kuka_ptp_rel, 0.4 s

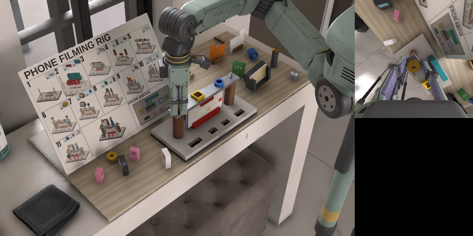R joints 17 104 -73 113 -70 100 -136, 538 286 155, 0 0 -100, 83 -55 0, 38. Torso joints 612. Base. Camera -235 953 1039, 56 -48 -68, -65 -76 0

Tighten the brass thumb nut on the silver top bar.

PTP_REL {A1 0.63, A2 1.78, A3 -1.25, A4 0.10, A5 1.12, A6 -2.00, A7 8.91}
GRIP(19.0)
SET_torso({t1 1.0})
